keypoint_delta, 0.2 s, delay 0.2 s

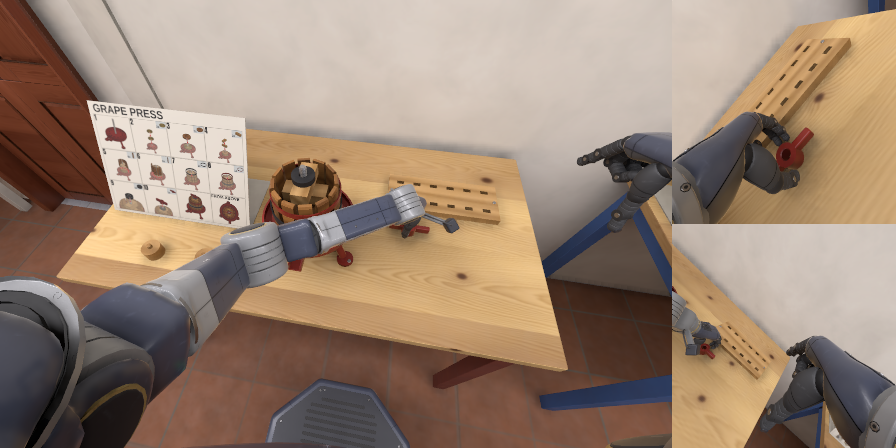R 406 340 301, -1 98 17, -4 -17 98, 72, tips 16 -12 123, 16 105 124, 6 44 74, -10 40 66, -21 39 59. L 202 667 459, 0 100 0, -47 0 -88, 47, tips 15 -16 124, 24 -78 125, 6 -78 125, -10 -40 66, -22 -39 59. Base. Head 10 55. Camera 692, 0 82 57, 100 0 0

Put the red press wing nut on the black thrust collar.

R500500500501501496500500505t500500500i500502499m500500500r500499499l500500500 L500504500505500508496500491t500495501i500504500m500504500r500500501l501500500 B500500500
